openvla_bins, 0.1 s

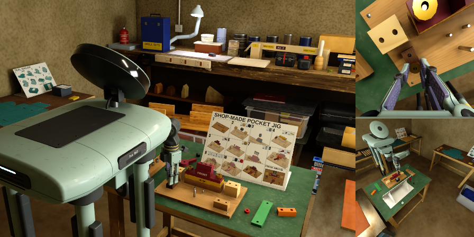R -31 267 1495, -2 93 36, 56 31 -77, 25. Base. Camera 1691, 2 -93 -36

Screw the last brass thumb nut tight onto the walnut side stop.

128 128 128 127 167 144 34 128 128 128
